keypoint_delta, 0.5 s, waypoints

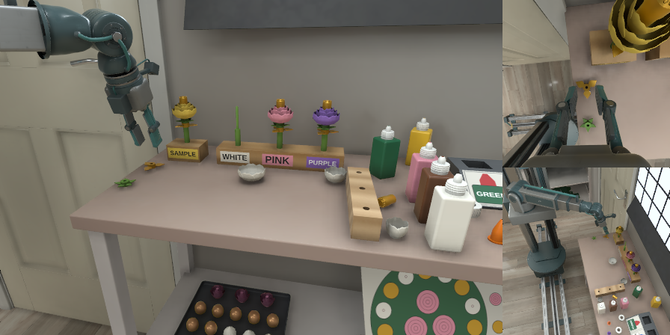R -232 207 679, 9 94 32, 96 0 -28, 31. Base. Camera 1077, -1 38 92, 100 1 0

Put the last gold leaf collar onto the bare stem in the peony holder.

R501549498503499498495499504
